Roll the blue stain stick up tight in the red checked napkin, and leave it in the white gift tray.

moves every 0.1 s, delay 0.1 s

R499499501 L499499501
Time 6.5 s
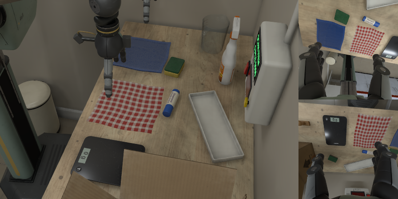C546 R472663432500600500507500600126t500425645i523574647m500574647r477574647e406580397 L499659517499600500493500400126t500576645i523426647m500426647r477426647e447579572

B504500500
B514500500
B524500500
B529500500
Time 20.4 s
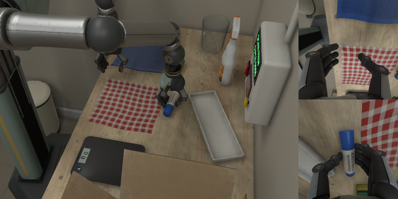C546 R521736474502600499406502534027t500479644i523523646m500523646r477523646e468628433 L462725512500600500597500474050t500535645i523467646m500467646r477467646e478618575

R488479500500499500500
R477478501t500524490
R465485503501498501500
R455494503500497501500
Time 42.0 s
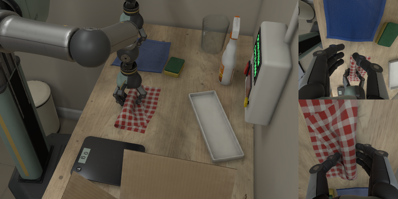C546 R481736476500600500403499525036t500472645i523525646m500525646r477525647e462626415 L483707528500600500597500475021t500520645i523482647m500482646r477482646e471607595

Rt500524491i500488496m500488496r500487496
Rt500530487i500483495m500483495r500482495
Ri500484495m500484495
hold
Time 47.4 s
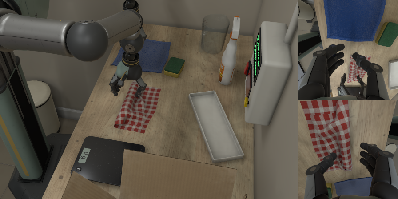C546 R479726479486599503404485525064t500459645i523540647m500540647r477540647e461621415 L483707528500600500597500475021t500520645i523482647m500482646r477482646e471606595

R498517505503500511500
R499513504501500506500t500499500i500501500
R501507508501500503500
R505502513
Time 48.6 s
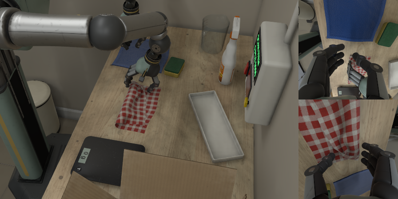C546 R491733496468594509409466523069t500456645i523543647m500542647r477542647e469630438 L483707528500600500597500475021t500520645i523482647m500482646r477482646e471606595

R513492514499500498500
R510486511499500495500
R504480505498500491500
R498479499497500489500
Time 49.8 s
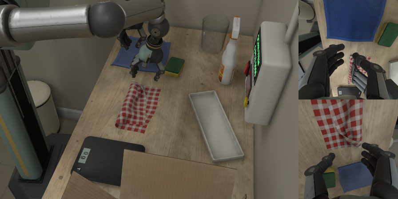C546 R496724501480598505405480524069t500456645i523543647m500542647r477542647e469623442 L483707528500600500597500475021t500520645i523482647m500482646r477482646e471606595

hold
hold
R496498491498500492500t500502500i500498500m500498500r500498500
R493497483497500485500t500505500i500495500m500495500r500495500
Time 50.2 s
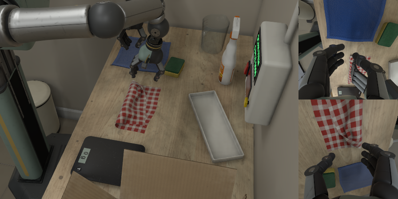C546 R496724500482598504405481524069t500456645i523543647m500542647r477542647e469623442 L483707528500600500597500475021t500520645i523482647m500482646r477482646e471606595

R491496481496500483500t500509500i500491500m500491500r500492500e493486476
R491497481496500482500t500511500i500489500m500489500r500489500
R492498482496500483500t500503500i500498500m500498500r500498500
R493498482496500483500t500513498i500493499m500493499r500493499
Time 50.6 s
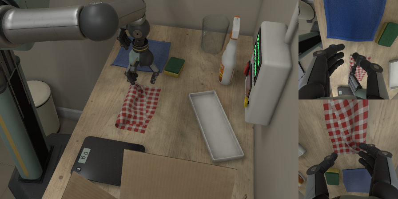C546 R493723492508600498403508525053t500464645i523534647m500534647r477534647e466618432 L483707528500600500597500475021t500520645i523482647m500482646r477482646e471607595

R493498481495500483500t500502500i500498500m500498500r500498500
R492497481495500483500t500504500i500495500m500495500r500495500
R491497482495500483500t500509498i500495499m500495499r500494499
R492498482496500483500t500501500i500499500m500499500r500499500
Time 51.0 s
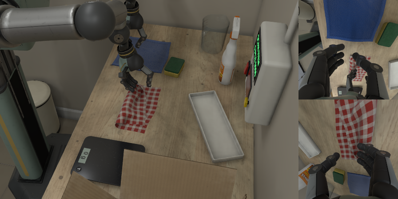C546 R491722483533594491409535523044t500468645i523531646m500530647r477530647e465615428 L483707528500600500597500475021t500520645i523482647m500482646r477482646e471607595

R492499482496500483500t500504500i500498500m500498500r500498500e503497514
R493501483496500484500t500497501i500501501m500501501r500501501e504493525
R495507489497500489500r500501500e505497528
R496513494498500494500e505506521
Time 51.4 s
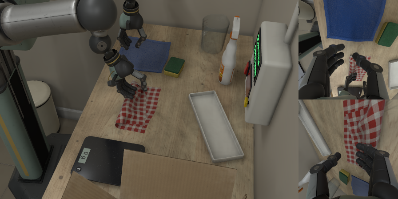C546 R488723476555582486420557520040t500471644i523529647m500529647r477528647e466613434 L483707528500600500597500475021t500520645i523482647m500482646r477482646e471606595

R498512497499500497500
R497508499
R490503501501501504500
R482500504501500507500
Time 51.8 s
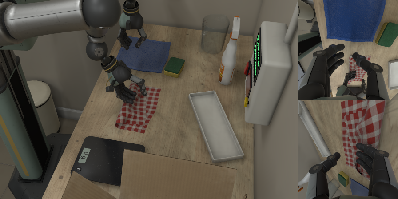C546 R487727475558581486422559520040t500470645i523528647m500528647r477528646e467615441 L483707528500600500597500475021t500520645i523482647m500482646r477482646e471607595

R478500505501500506500m500502500
R478501505501500504500
R486502503m500503500r500502501
R494501501500500501500i500503500m500503500r500502501
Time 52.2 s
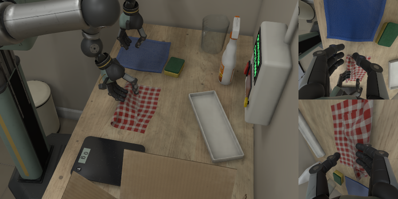C546 R479727477551585487418553521040t500470645i523527646m500527646r477528646e467614441 L483707528500600500597500475021t500520645i523482647m500482646r477482646e471607595

Rr500503501
Ri500504501m500504501
Ri500505501m500504501r500504501
R498497500500500502500t500496500i500509501m500509501r500509501
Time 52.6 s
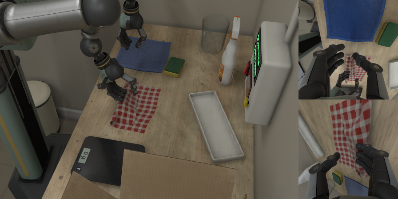C546 R479727477551585487418553521040t500470645i523527646m500527646r477527646e467615441 L483707528500600500597500475021t500520645i523482647m500482646r477482646e471607595

R497492500501500504500t500492500i500514501m500514501r500514501
R496491500502500508500t500492500i500514500m500513500r500514500
R495492500503500512500i500505500m500504500r500505500
R495494500504500515500i500499499r500499499
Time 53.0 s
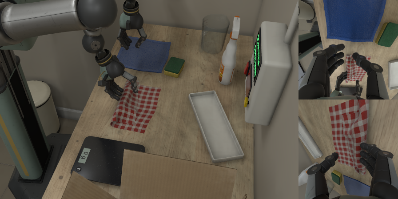C546 R477724477543590488413544522059t500464645i523540647m500540647r477540647e466612436 L483707528500600500597500475021t500520645i523482647m500482646r477482646e471607595

R495496501505500517500i500496500m500497500
R494498502505500517500e491499474
R494499502504500516500
R495499502504500516500
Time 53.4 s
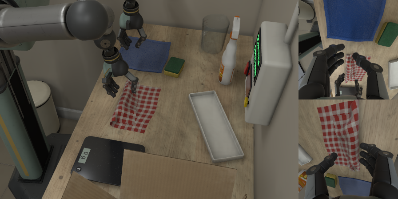C546 R475723478519598495405520524059t500462645i523537647m500538647r477538646e461611422 L483707528500600500597500475021t500520645i523482647m500482646r477482646e471606595

R495499501504500516500
R496499500503500511500
R498500500502500505500
hold
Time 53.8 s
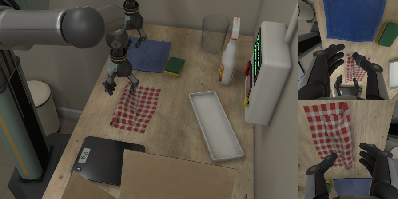C546 R473723478500600500403500525058t500462645i523537647m500538647r477538646e459612417 L483707528500600500597500475021t500520645i523482647m500482646r477482646e471606595

hold
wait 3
R500499501
hold
hold
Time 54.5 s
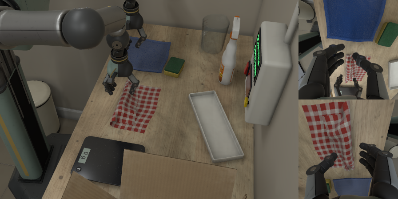C546 R473723479500600500403500525058t500462645i523537647m500538647r477538646e459613417 L483707528500600500597500475021t500520645i523482647m500482646r477482646e471606595

R502515498t500501500i500499500m500499500
R505529496t500504500i500496500m500496500r500496500
R504528496t500508500i500492500m500492500r500493500
R502519498t500510500i500489500m500489500r500490500
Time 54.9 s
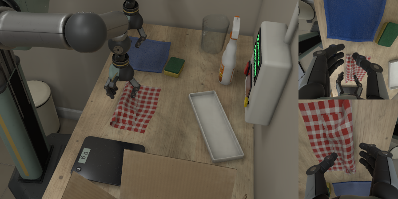C546 R475730478500600500403500525057t500462645i523536647m500537647r477537646e461617417 L483707528500600500597500475021t500520645i523482647m500482646r477482646e471606595

R500512499t500512500i500488500m500488500r500488500
R498507500t500501500i500499500m500499500r500499500
R499503501t500510498i500495499m500495499r500495500
Rt500521493i500489497m500489497r500490498
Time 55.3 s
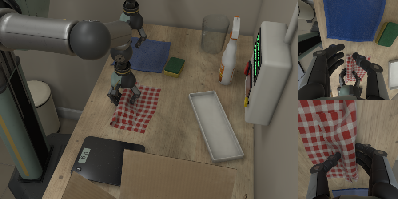C546 R475736477500600500403500525036t500472645i523525647m500526647r477527646e462622418 L483707528500600500597500475021t500520645i523482647m500482646r477482646e471606595

Rt500531487i500482495m500482495r500483496
R499499500i500483495m500483495r500484495
Rt500528487m500483495r500484495
hold
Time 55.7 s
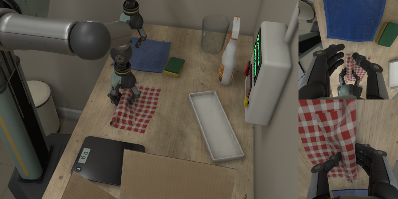C546 R475736478500600500403500525031t500476644i523524646m500525646r477526646e462622418 L483707528500600500597500475021t500520645i523482647m500482646r477482646e471606595

hold
R499499500500500501500
R502494499501500507500e500496502
R505489499503500512500
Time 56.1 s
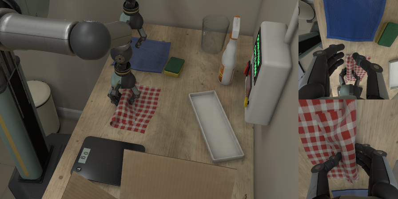C546 R475736477499600500403499525031t500476644i523524646m500525646r477526646e462622418 L483707528500600500597500475021t500520645i523482647m500482646r477482646e471606595

R505488499503500512500
R503490499503500511500
R503490499503500510500
R503491499503500510500
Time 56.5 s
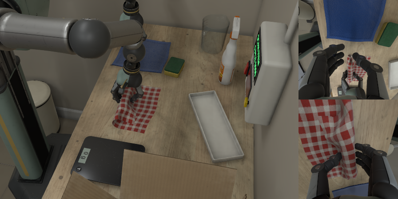C546 R477732477482598505405481524031t500476644i523524646m500525646r477525646e462620417 L483707528500600500597500475021t500520645i523482647m500482646r477482646e471606595

R504489499503500513500
R505488498503500515500
R503491499502500510500
hold
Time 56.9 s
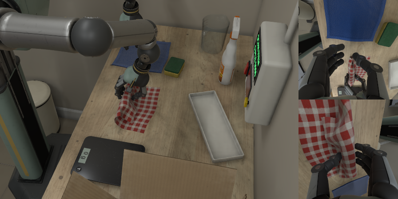C546 R479728476463593509410462523031t500476644i523524646m500524646r477525646e463621420 L483707528500600500597500475021t500520645i523482647m500482646r477482646e471606595

hold
R498499500500500500500
hold
hold
